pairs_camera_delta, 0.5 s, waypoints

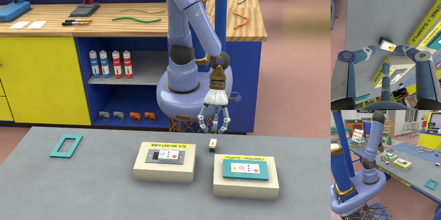R 181 70 1321, -7 99 14, -25 12 -96, 44, tips 0 -30 147, 26 15 147, -26 15 147. Base. Camera 847, -6 -85 -53

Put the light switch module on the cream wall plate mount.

position x=+3 y=+5 z=+2 rotation rx=+0.1 ry=+0.0 rz=-0.1 grip=-1 thumb thumb_x=+0 thumb_y=+0 thumb_z=+0 index index_x=-1 index_y=+0 index_z=+0 middle middle_x=+1 middle_y=-1 middle_z=+0 | base forward=+0 left=+0 turn_left=+0.0
